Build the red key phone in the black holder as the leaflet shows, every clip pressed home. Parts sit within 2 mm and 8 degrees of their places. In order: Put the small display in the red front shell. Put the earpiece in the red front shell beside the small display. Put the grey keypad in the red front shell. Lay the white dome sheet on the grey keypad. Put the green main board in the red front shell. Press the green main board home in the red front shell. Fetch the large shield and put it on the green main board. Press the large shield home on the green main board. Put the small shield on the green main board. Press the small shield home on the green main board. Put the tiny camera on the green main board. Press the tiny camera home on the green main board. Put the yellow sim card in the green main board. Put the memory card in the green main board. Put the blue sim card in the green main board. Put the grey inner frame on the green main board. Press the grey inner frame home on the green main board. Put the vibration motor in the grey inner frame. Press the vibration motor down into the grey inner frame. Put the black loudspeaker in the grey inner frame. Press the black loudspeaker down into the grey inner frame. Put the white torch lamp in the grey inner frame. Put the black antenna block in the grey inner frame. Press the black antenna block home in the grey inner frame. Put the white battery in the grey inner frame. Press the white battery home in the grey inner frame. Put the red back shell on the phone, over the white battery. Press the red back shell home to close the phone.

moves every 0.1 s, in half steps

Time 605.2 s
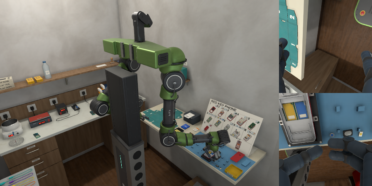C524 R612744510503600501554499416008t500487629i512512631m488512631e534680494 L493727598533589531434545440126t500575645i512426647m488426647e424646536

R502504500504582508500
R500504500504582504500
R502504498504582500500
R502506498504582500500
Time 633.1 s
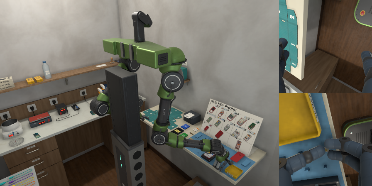C524 R624751493505600502410505456000t500491629i512507630m488510632e522678496 L493727598533589531434545440126t500575645i512426647m488426647e424646536

hold
R501488512500496500500
R504478528500492500500
R511470557500484500500
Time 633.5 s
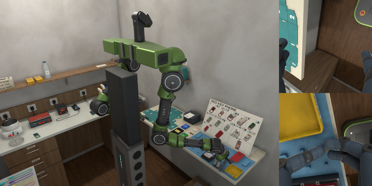C524 R624750494505600502411505455000t500491629i512507630m488510632e522678496 L493727598533589531434545440126t500575645i512426647m488426647e424646536

R515470585500476500500
R522472611500468500500
R525478626500464500500
R525486630500462500500t500502500m500496498
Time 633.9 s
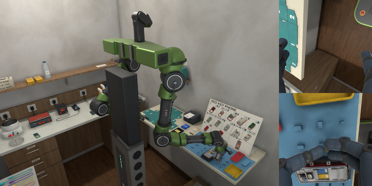C524 R627746509504600502418505443000t500491629i512507630m488510632e525679493 L493727598534589531434545440126t500575645i512426647m488426647e424646536

R523492626502464500500
R518500605502470500500
R515504583502476500500
R511508557502484500500i500499500
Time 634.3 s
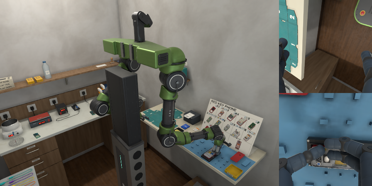C524 R630745527504600503430505429000t500491630i512507630m488509631e532680492 L493727598533589531434545440126t500575645i512426647m488426647e424646536

R506510536502490500500
hold
hold
R500502502500498500500
